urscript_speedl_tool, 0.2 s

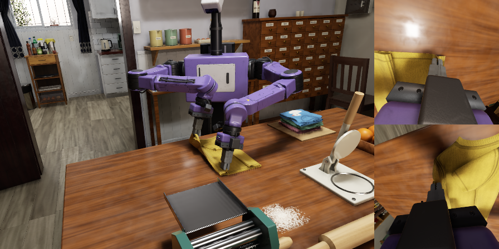R 18 443 1073, -26 96 -10, 89 28 35, 2. L 118 501 862, -21 95 -25, -91 -28 -31, 2. Base. Camera 531, -2 35 93, 100 5 0

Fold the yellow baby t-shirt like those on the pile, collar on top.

speedl(in_tool([0.000, 0.106, -0.030, 0.43, 0.01, 0.00]), a=5) # right
rq_move(252) # right
speedl(in_tool([-0.001, -0.023, -0.010, -0.40, -0.01, -0.02]), a=5) # left
rq_move(255) # left
set_base([0.000, 0.000, 0.00])
